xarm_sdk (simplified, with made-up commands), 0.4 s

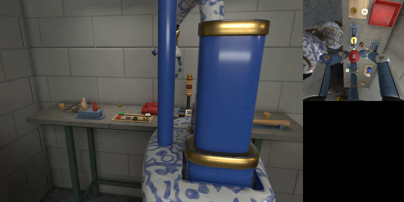R 402 170 267, 1 -1 -100, 90 -43 1, 28, tips 0 -20 147, 21 12 146, -19 11 147. Base. Camera -646 91 431, 94 17 -28, 17 -98 -1
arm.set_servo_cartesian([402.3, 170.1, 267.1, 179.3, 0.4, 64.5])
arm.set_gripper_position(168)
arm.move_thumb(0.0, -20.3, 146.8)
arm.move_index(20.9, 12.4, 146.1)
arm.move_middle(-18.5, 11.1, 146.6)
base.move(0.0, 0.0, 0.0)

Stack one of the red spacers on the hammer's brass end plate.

arm.set_servo_cartesian([402.4, 170.6, 260.0, 179.2, 0.6, 64.3])
arm.set_gripper_position(76)
arm.move_thumb(0.0, -16.5, 145.1)
arm.move_index(16.9, 9.5, 144.4)
arm.move_middle(-14.5, 9.0, 145.2)
